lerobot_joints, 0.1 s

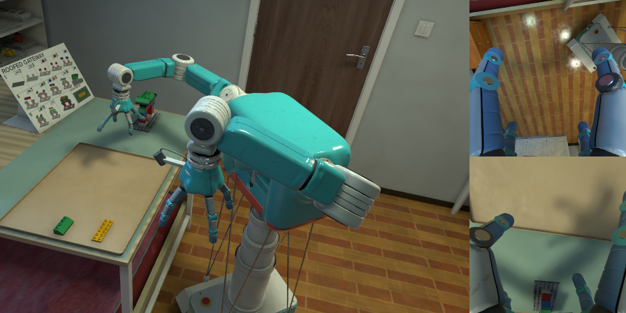R joints 42 88 -32 102 94 -95 99, 413 -485 926, -1 1 -100, 27 -96 -1, 105, tips 0 -60 123, 97 0 108, 0 59 123, -92 0 112. L joints 122 72 -86 84 -60 108 -49, 451 314 1179, 0 0 -100, 1 -100 0, 126, tips 0 73 123, 73 0 123, 0 -73 123, -73 0 123. Torso joints 378. Base. Camera 709 817 1702, -45 -70 -55, -88 46 14
{"right_j1.pos": 42.5, "right_j2.pos": 88.5, "right_j3.pos": -32.3, "right_j4.pos": 101.6, "right_j5.pos": 94.0, "right_j6.pos": -94.8, "right_j7.pos": 99.0, "right_grip.pos": 84, "right_thumb_x.pos": 0.0, "right_thumb_y.pos": -59.8, "right_thumb_z.pos": 123.0, "right_index_x.pos": 96.5, "right_index_y.pos": 0.0, "right_index_z.pos": 108.0, "right_middle_x.pos": 0.0, "right_middle_y.pos": 59.1, "right_middle_z.pos": 122.8, "right_ring_x.pos": -92.2, "right_ring_y.pos": 0.0, "right_ring_z.pos": 112.1, "left_j1.pos": 122.1, "left_j2.pos": 72.2, "left_j3.pos": -86.5, "left_j4.pos": 84.3, "left_j5.pos": -60.1, "left_j6.pos": 108.1, "left_j7.pos": -48.9, "left_grip.pos": 100, "left_thumb_x.pos": 0.0, "left_thumb_y.pos": 72.7, "left_thumb_z.pos": 123.1, "left_index_x.pos": 72.8, "left_index_y.pos": 0.0, "left_index_z.pos": 123.1, "left_middle_x.pos": 0.0, "left_middle_y.pos": -72.8, "left_middle_z.pos": 123.1, "left_ring_x.pos": -72.8, "left_ring_y.pos": 0.0, "left_ring_z.pos": 123.1, "t1.pos": 377.9, "forward.pos": 0.0, "left.pos": 0.0, "turn_left.pos": 0.0}

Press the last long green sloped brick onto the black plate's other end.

{"right_j1.pos": 50.2, "right_j2.pos": 77.1, "right_j3.pos": -36.3, "right_j4.pos": 100.4, "right_j5.pos": 88.2, "right_j6.pos": -99.0, "right_j7.pos": 116.0, "right_grip.pos": 84, "right_thumb_x.pos": 0.0, "right_thumb_y.pos": -59.9, "right_thumb_z.pos": 123.0, "right_index_x.pos": 96.3, "right_index_y.pos": 0.0, "right_index_z.pos": 108.2, "right_middle_x.pos": 0.0, "right_middle_y.pos": 59.4, "right_middle_z.pos": 122.7, "right_ring_x.pos": -95.2, "right_ring_y.pos": 0.0, "right_ring_z.pos": 109.3, "left_j1.pos": 122.1, "left_j2.pos": 72.2, "left_j3.pos": -86.5, "left_j4.pos": 84.3, "left_j5.pos": -60.1, "left_j6.pos": 108.2, "left_j7.pos": -49.0, "left_grip.pos": 100, "left_thumb_x.pos": 0.0, "left_thumb_y.pos": 72.7, "left_thumb_z.pos": 123.1, "left_index_x.pos": 72.8, "left_index_y.pos": 0.0, "left_index_z.pos": 123.1, "left_middle_x.pos": 0.0, "left_middle_y.pos": -72.8, "left_middle_z.pos": 123.1, "left_ring_x.pos": -72.8, "left_ring_y.pos": 0.0, "left_ring_z.pos": 123.1, "t1.pos": 377.9, "forward.pos": 0.0, "left.pos": 0.0, "turn_left.pos": 0.0}
